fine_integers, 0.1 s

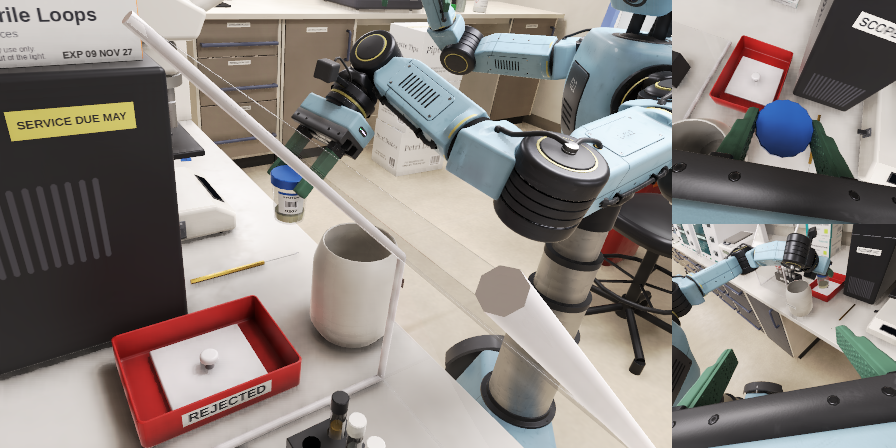R 433 -49 411, -13 88 -45, 99 14 -1, 110. L 536 423 212, 44 57 -70, 79 -62 -1, 56. Camera 356 1022 508, 16 -85 -50, -97 -22 8
43330,-4869,41102,-14200,-16251,-8669,11000,53625,42292,21163,-23490,-11388,-9871,5563

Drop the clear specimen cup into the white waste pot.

43275,-4854,41129,-14208,-16258,-8674,11000,49703,43381,23363,-23901,-10824,-10047,4564
